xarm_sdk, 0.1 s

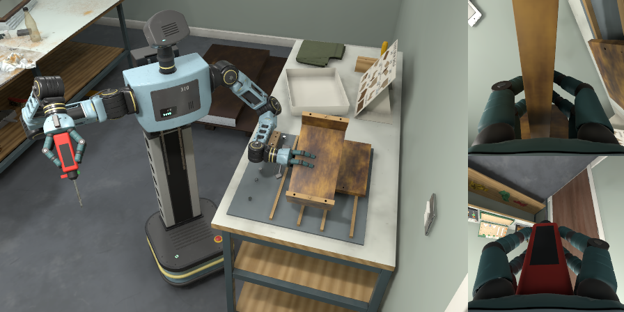R 464 -439 510, 74 -7 -67, 9 100 0, 35, tips 18 -27 129, 19 24 130, -19 25 130, -19 -25 130. L 522 381 204, 69 72 -1, -43 39 -82, 9, tips 19 10 130, 19 -15 130, -19 -15 130, -19 9 130. Base. Camera 1469 -397 1277, -68 32 -65, 45 89 -3
right.set_servo_cartesian([463.6, -439.2, 510.1, -179.7, 47.6, 175.2])
right.set_gripper_position(265)
right.move_thumb(17.8, -26.6, 129.2)
right.move_index(18.6, 24.3, 129.5)
right.move_middle(-18.6, 25.1, 130.1)
right.move_ring(-18.6, -24.6, 129.7)
left.set_servo_cartesian([521.6, 381.4, 203.6, -90.9, 35.3, -44.2])
left.set_gripper_position(65)
left.move_thumb(18.5, 9.7, 130.4)
left.move_index(18.6, -15.1, 130.3)
left.move_middle(-18.6, -15.3, 130.2)
left.move_ring(-18.6, 9.4, 130.2)
base.move(0.0, 0.0, 0.0)

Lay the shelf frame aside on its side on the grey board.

right.set_servo_cartesian([462.4, -439.8, 510.7, -179.9, 47.6, 175.1])
right.set_gripper_position(150)
right.move_thumb(17.8, 3.4, 117.1)
right.move_index(22.6, -20.8, 99.5)
right.move_middle(-13.6, -18.9, 104.1)
right.move_ring(-14.6, 20.4, 99.7)
left.set_servo_cartesian([567.7, 391.5, 222.0, -90.9, 51.7, -44.7])
left.set_gripper_position(0)
left.move_thumb(18.4, -21.8, 110.1)
left.move_index(17.6, 30.4, 92.3)
left.move_middle(-19.6, 30.6, 91.3)
left.move_ring(-19.6, -34.6, 85.4)
base.move(-0.1, 0.2, 0.0)
